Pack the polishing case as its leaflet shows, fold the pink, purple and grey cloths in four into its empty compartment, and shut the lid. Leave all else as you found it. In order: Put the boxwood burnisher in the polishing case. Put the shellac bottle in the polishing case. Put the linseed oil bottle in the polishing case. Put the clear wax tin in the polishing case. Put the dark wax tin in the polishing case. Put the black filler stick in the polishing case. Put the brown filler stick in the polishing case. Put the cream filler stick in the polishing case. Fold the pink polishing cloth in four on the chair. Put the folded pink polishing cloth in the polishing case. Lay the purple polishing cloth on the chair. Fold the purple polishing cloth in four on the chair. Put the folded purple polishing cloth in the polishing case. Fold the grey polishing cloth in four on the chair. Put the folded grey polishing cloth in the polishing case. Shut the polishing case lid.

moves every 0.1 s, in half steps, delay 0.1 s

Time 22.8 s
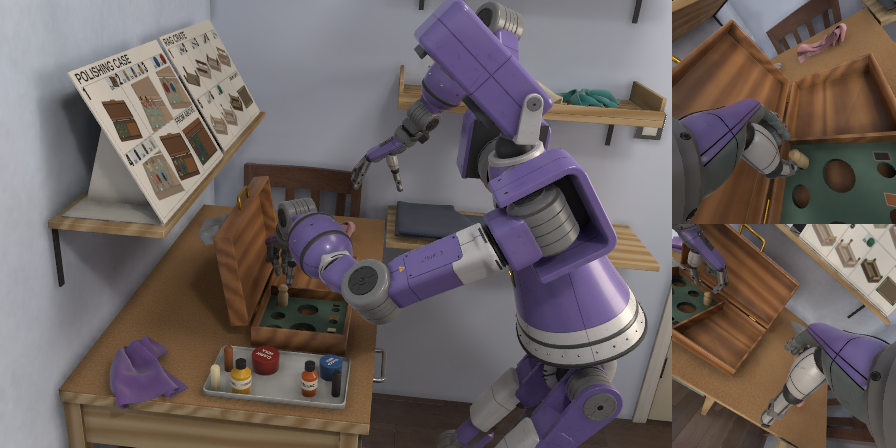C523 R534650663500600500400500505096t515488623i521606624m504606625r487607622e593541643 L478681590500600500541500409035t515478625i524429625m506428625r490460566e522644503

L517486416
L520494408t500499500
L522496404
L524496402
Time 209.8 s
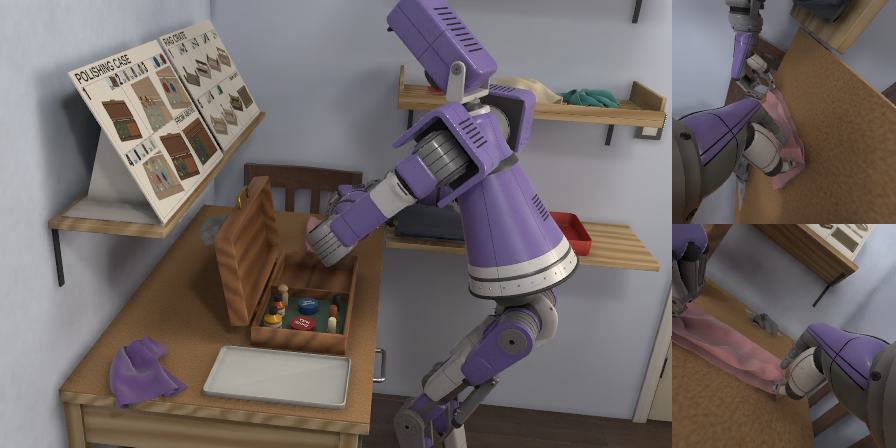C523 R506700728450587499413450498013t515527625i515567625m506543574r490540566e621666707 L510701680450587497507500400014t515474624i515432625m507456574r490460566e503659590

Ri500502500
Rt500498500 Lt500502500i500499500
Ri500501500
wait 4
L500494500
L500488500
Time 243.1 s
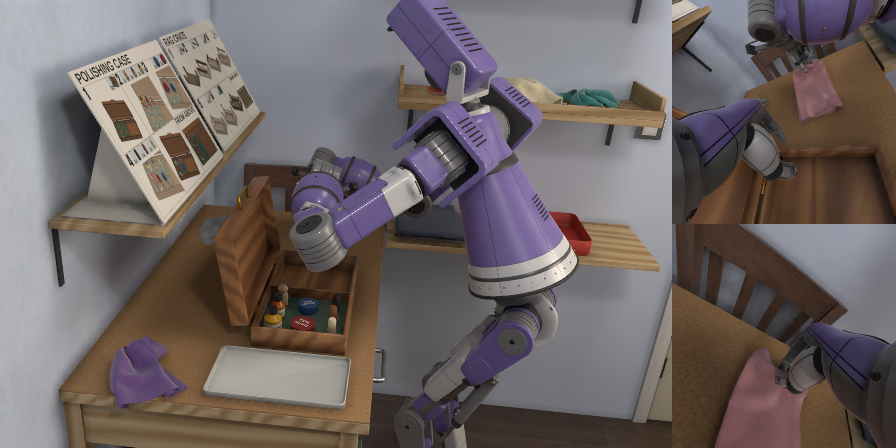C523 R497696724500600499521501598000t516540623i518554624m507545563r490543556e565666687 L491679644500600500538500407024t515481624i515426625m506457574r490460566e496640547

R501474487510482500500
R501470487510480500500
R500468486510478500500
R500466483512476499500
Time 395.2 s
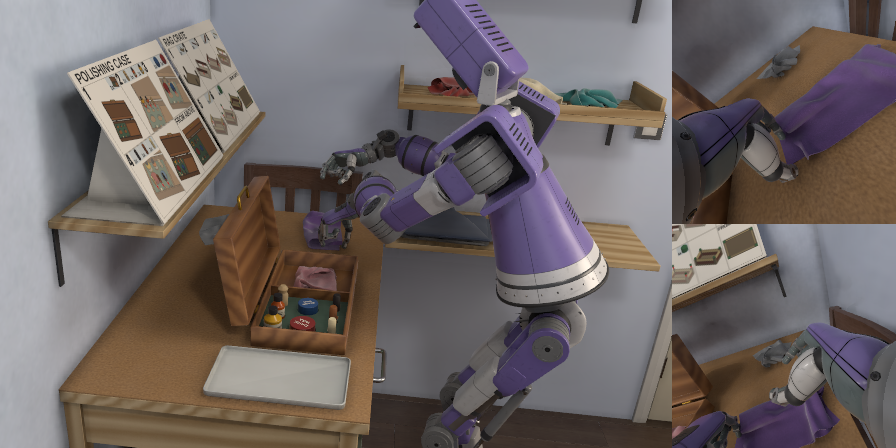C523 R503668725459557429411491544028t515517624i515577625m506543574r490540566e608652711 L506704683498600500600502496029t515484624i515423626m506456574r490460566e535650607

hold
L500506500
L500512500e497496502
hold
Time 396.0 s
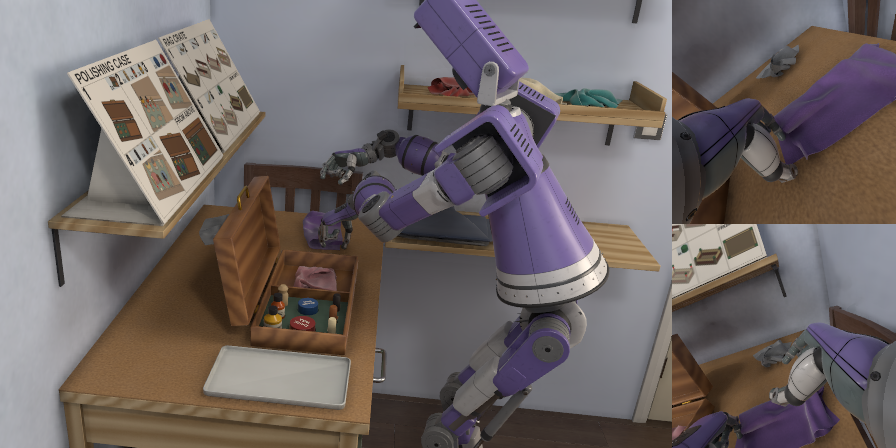C523 R503668725459557429411491544028t515517624i515577625m506543574r490540566e608652711 L507705684499600500600501496024t514482624i515429625m506456573r490460565e534649607

Li501513497m500500497r500500497e491492501
Lt501484497i501512497m500500497r500500497
Lt501488497i501510498m500500497e491490501
Lt501493499i501506500m500500497r500500497
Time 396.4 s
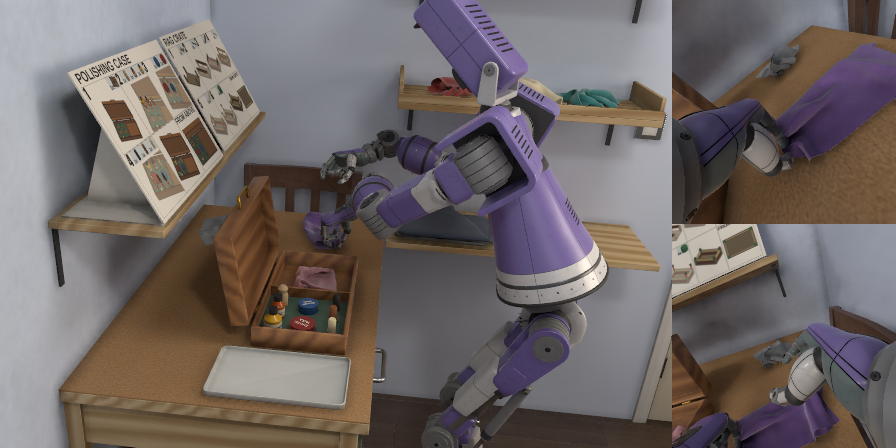C523 R503668725459557429411491544028t515517624i515577625m506543574r490540566e608652711 L506705683498600500600502496000t516462621i517445621m507456569r490460561e532647607

L500502500t500499501i500501501m500500497e492490503
Lt500501501i499499501m500500497r500499497e492490503
Lt500502501i499498501
Lt500504502i499496502m500500501r500500501
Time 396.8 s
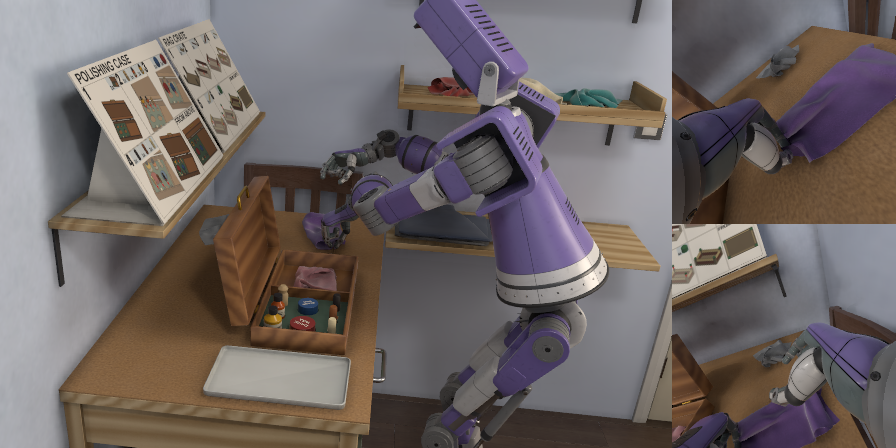C523 R503668725459557429411491544028t515517624i515577625m506543574r490540566e608652711 L506705684498600500600502496000t516462621i517445622m507456565r490459558e531646608

L499502498500500500500t499506502i499494502m500499504r500501505
Lt499508503i498492503m500500504r500500507
Lt499505502i499495502m499500507r500500506
L502506499498500501500t500499500i500500501
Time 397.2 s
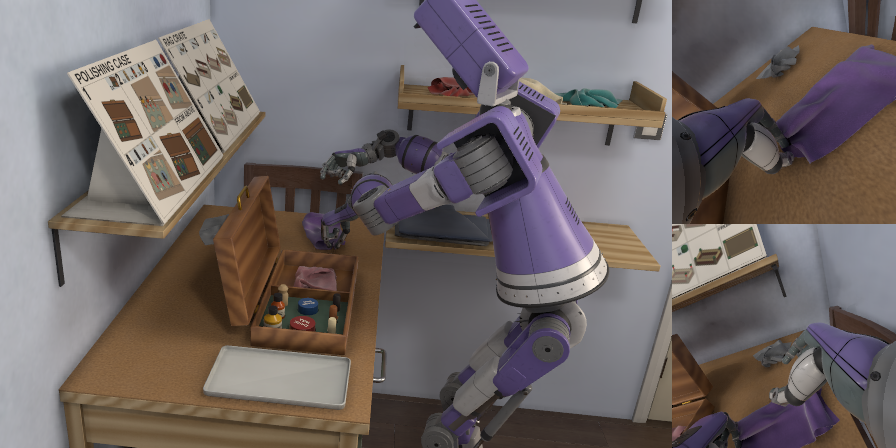C523 R503668725459557429411491544028t515517624i515577625m506543574r490540566e608652711 L506705684497600500600503496001t516465623i516441624m506456570r490460564e530646607

L502506499t500491498i501508498m500500501r500500499
L502506499501498502500t501484495i502514495m500500497r500500497
Lt502484495i503516494
L502504499498500501500t501487495m500500497r500500497
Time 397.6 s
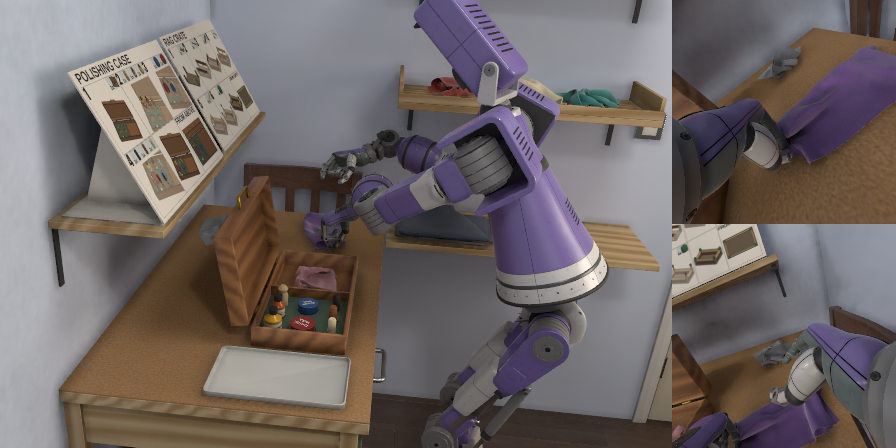C523 R503668725459557429411491544028t515517624i515577625m506543574r490540566e608652711 L506705683496600500600504497000t516459622i516445624m506456571r490460563e531646607

Lt501487495m500500497r500500497
Li502514494m500500497
Lt501486495m500500497r500499497
Lm500500497
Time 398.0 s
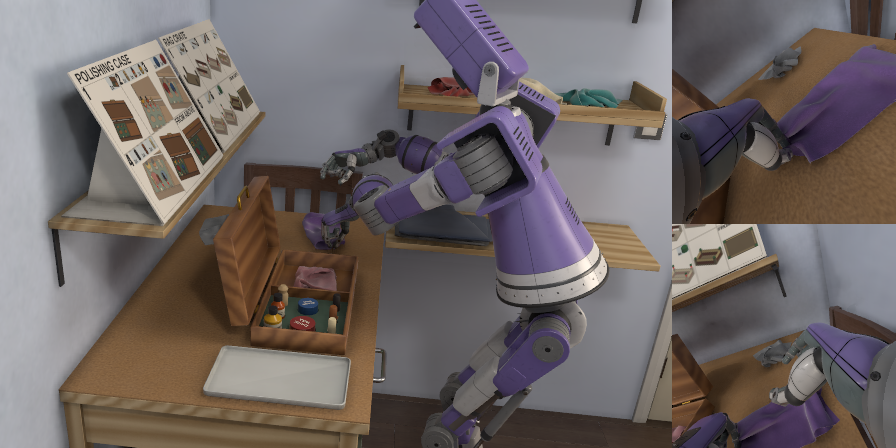C523 R503668725459557429411491544028t515517624i515577625m506543574r490540566e608652711 L506705683495600500600505497000t516459622i517445624m506456567r490459559e531646608

Lm500500497r500499497
Li502515494m500500497r500499498
Lm500499498
Lr500499499
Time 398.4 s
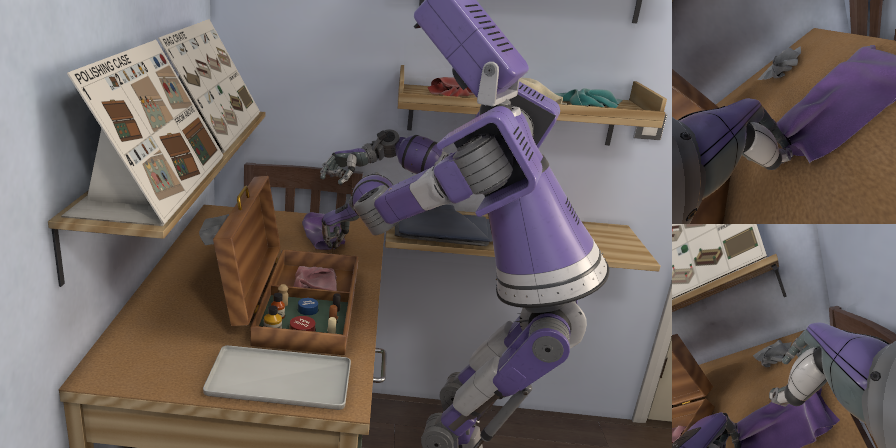C523 R503668725459557429411491544028t515517624i515577625m506543574r490540566e608652711 L506705683495600500600505497000t516459623i516445624m506455563r490458556e531646608

Lm500499499r500499499
Lt501486494
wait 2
L502502499500502500500
L502498499
L503488498500502500500
L502480496500504500500
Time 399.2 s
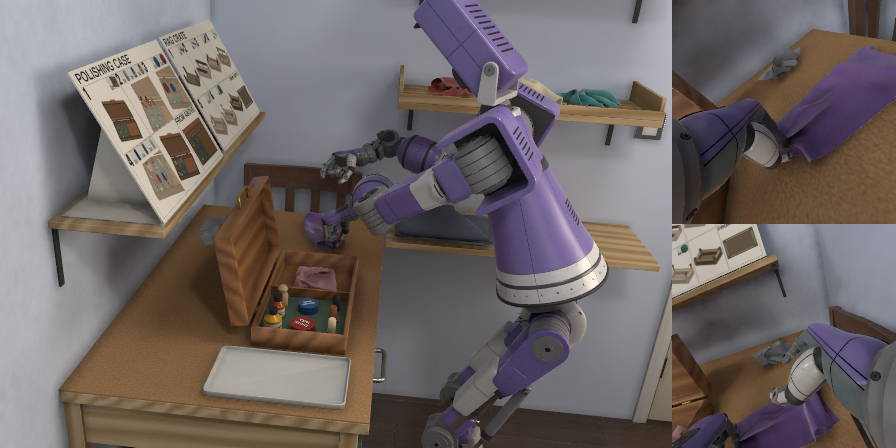C523 R503668725459557429411491544028t515517624i515577625m506543574r490540566e608652711 L507704683495600500600505496000t516458623i516445624m506455563r490457556e530646607

L501474497e483490492
L501470497501504502500e481486493
L502452496501512509500
L501436494502516515500i503515494
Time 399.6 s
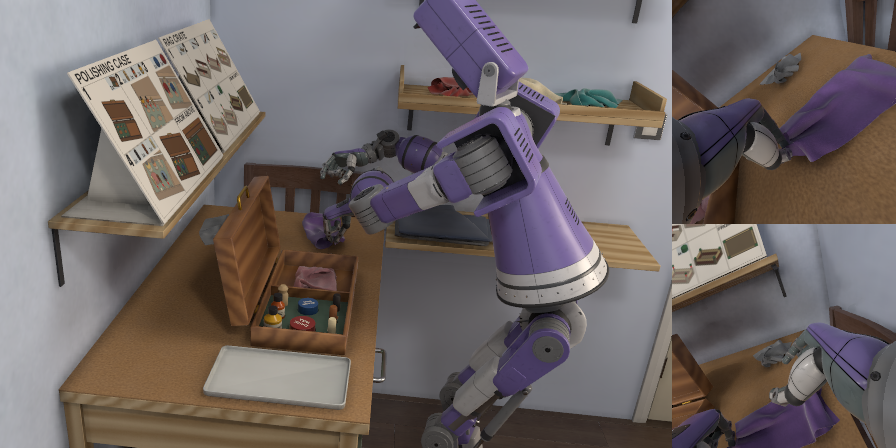C523 R503668725459557429411491544028t515517624i515577625m506543574r490540566e608652711 L507698683494600501599506492000t516458623i516445624m506455563r490457556e526643604

L503428493504518518500
L502426492503518520500
L499426491502518518500t501485494e467472481
L500426493503520517500e467468481
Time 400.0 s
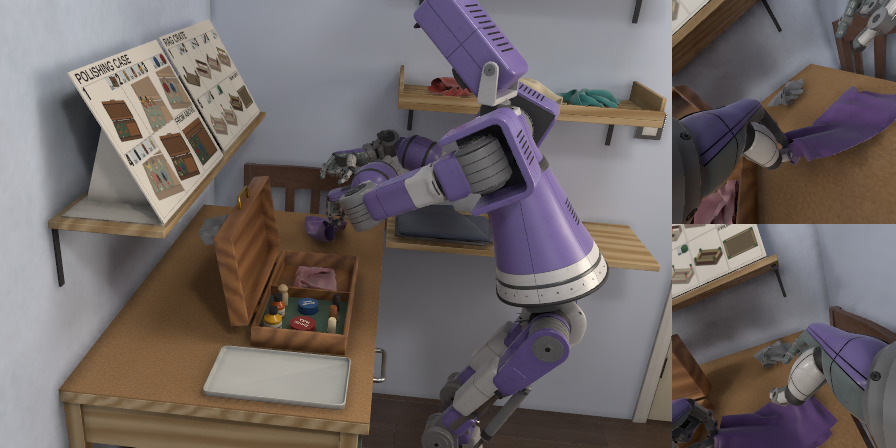C523 R503668725459557429411491544028t515517624i515577625m506543574r490540566e608652711 L507682681480598505596521479000t516459623i518445624m506455563r490457556e519639600

L500430493503518517500e471468480
L498430489504518518500i502516493e472468482
L495430489504514518500e474470481
L494428487506510517500e478470483
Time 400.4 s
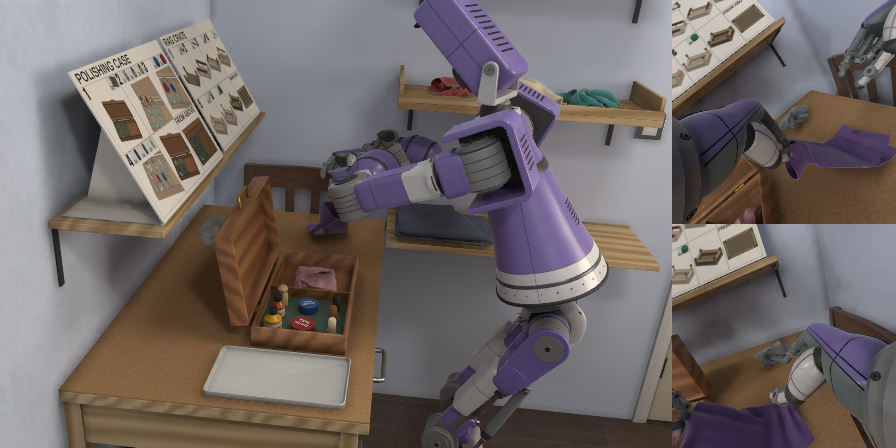C523 R503668725459557429411491544028t515517624i515577625m506543574r490540566e608652711 L506666679468594512588534467000t517459623i519445624m506455563r490457556e512632595

L492428486508508516500e478468483
L490430485508508516500i499515493e479468482
L490430485506506517500e481468481
L489428486506506517500e481466481
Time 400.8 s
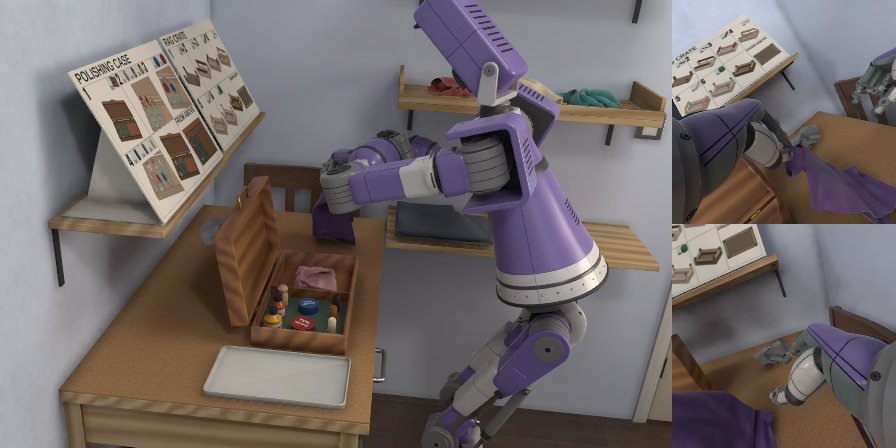C523 R503668725459557429411491544028t515517624i515577625m506543574r490540566e608652711 L504650677457588520581547464000t516459623i518445624m506455563r490457556e508625591

L489430486508508516500e482466478
L489432486508508516500e483466477
L490432485508508516500e485466479
L490430485508506516500e485466476
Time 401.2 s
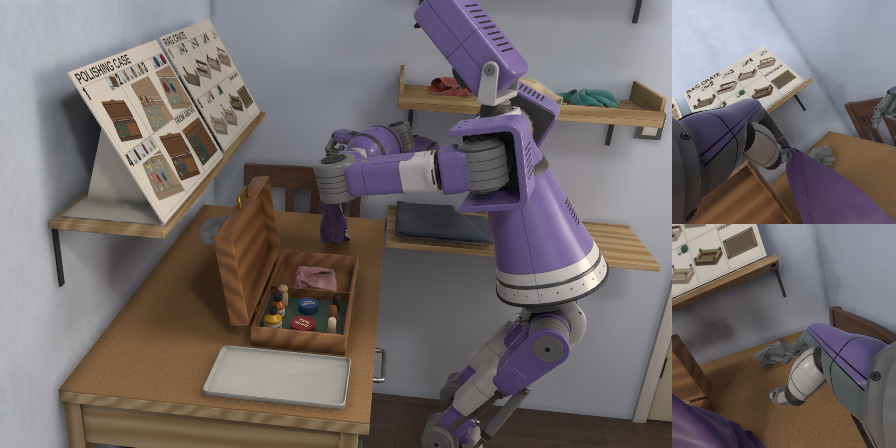C523 R503668725459557429411491544028t515517624i515577625m506543574r490540566e608652711 L501634674448581528572559463000t515459623i517445624m506455562r490457556e504617586

L489432486508506516500e488468477
L490434487507506515500e488468477
L491456489505504511500
L496470493503504508500
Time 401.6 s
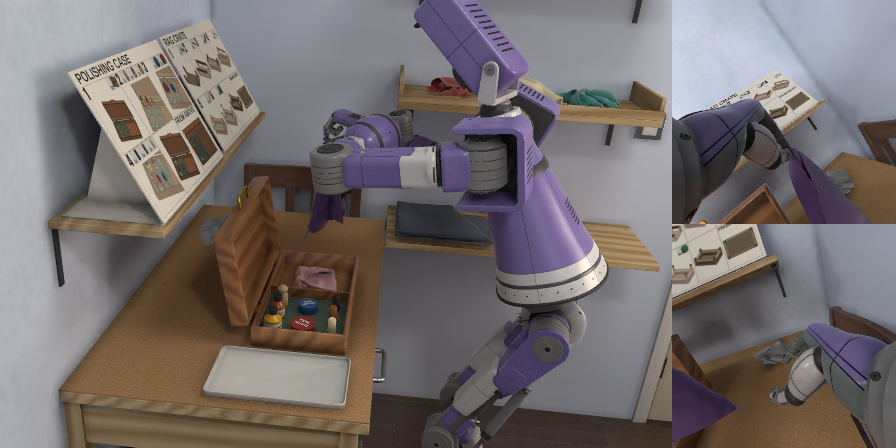C523 R503668725459557429411491544028t515517624i515577625m506543574r490540566e608652711 L498620671441573535563569463000t515459623i517445624m506455562r490457556e501611582

L498486497502502503500
L500496500
hold
hold
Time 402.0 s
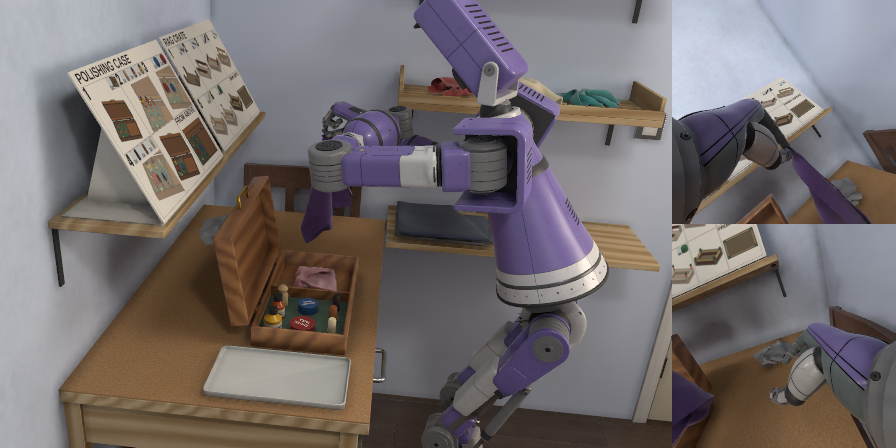C523 R503668725459557429411491544028t515517624i515577625m506543574r490540566e608652711 L498617670440571536561570463000t515459623i517445624m506455562r490457556e501611581

hold
hold
hold
hold
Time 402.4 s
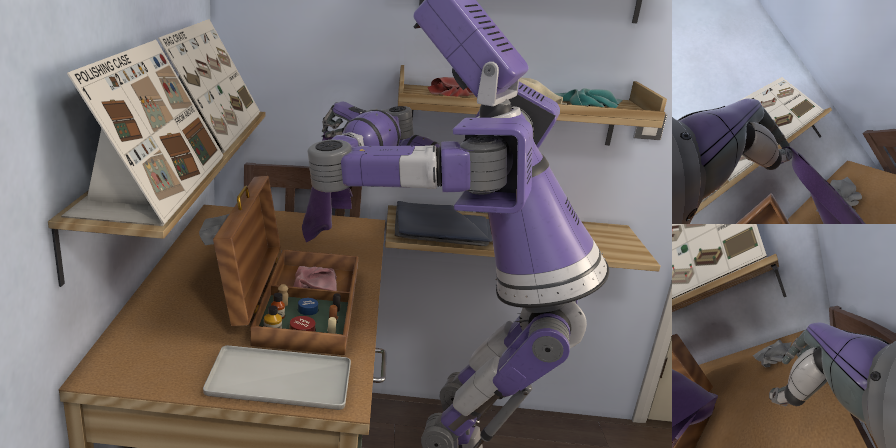C523 R503668725459557429411491544028t515517624i515577625m506543574r490540566e608652711 L498617670440571536561570464000t515459623i517445624m506455562r490457556e501611581

hold
hold
hold
hold
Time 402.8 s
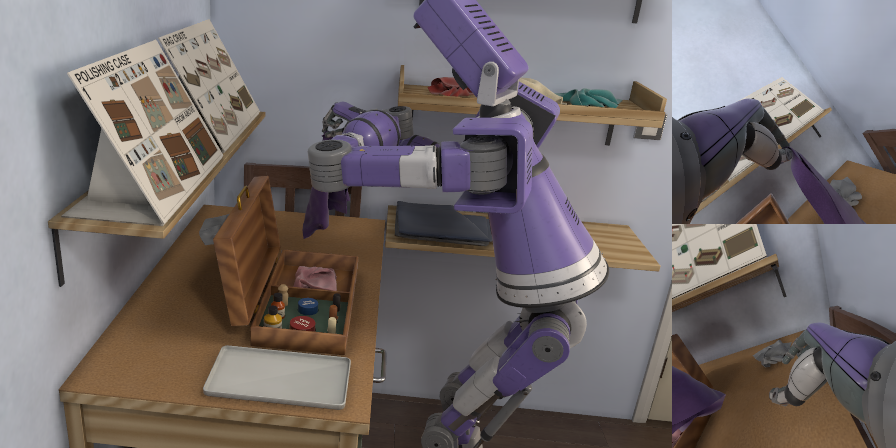C523 R503668725459557429411491544028t515517624i515577625m506543574r490540566e608652711 L498617670440571536561570464000t515459623i517445624m506455562r490457556e501611581

hold
hold
hold
hold
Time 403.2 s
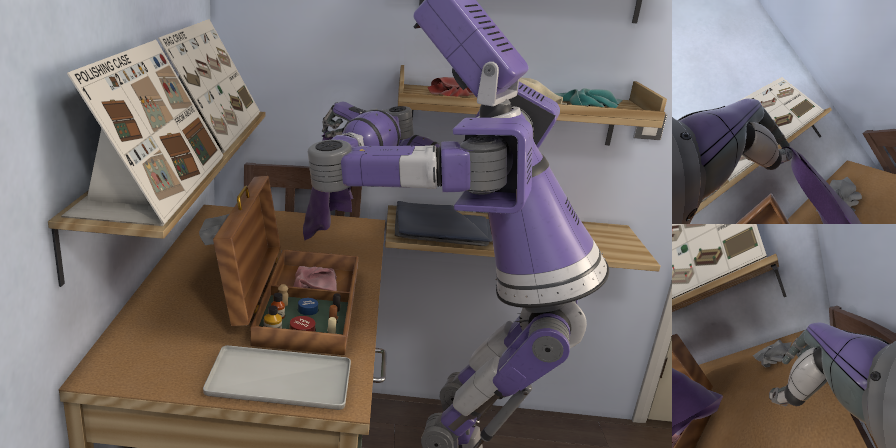C523 R503668725459557429411491544028t515517624i515577625m506543574r490540566e608652711 L498617671440571536561570464000t515459623i517445624m506455562r490457556e501611581

hold
hold
hold
hold
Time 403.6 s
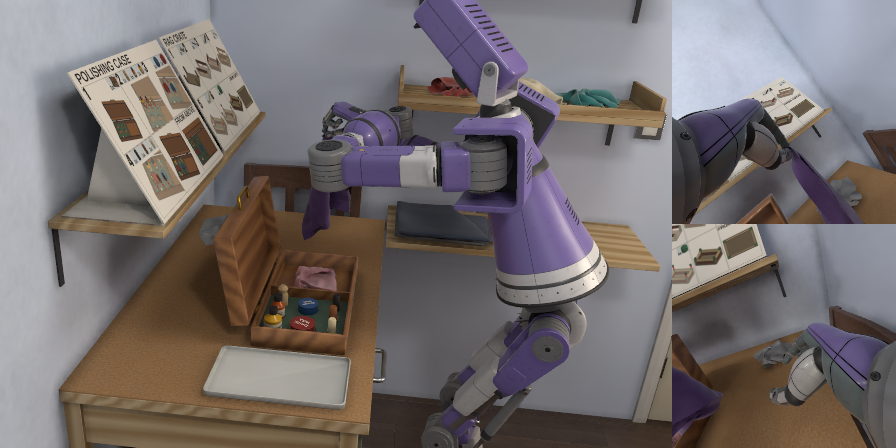C523 R503668725459557429411491544028t515517624i515577625m506543574r490540566e608652711 L498617671440571536561570464000t515459623i517445624m506455562r490457556e501611581

hold
hold
hold
hold
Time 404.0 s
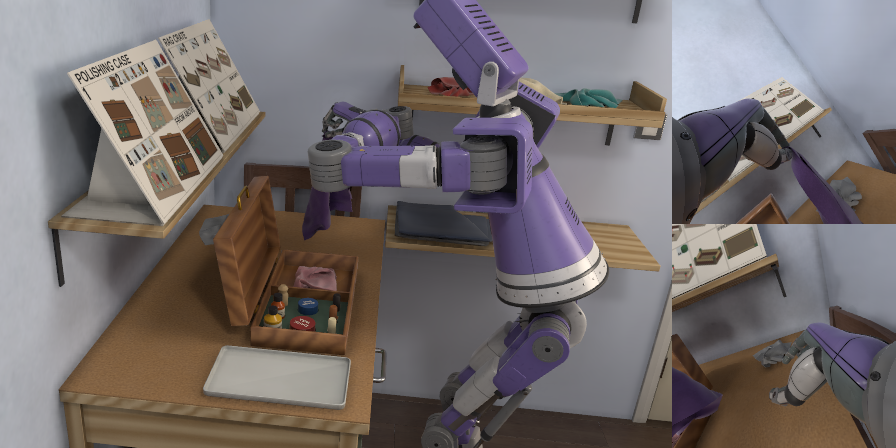C523 R503668725459557429411491544028t515517624i515577625m506543574r490540566e608652711 L498617671440571536561570464000t515459623i517445624m506455562r490457556e501611581

hold
hold
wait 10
R506500491497502499500
R513502480494506501500t500501500i500499500
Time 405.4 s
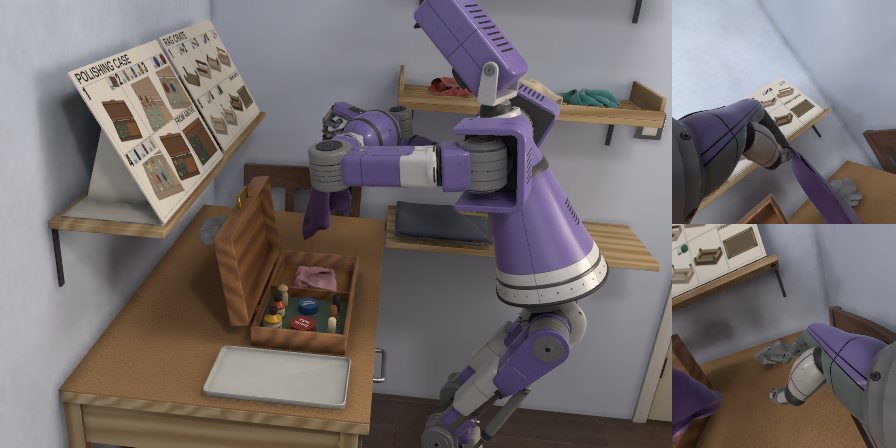C523 R503668725459557429411491544028t515517624i515577625m506543574r490540566e609652711 L498617671440571536561570464000t515459623i517445624m506455562r490457556e501611581

R525502465490512504500e556516488
R534502453487518506500e574520482
R539504442483520506500i500499500
R539502442483520506500
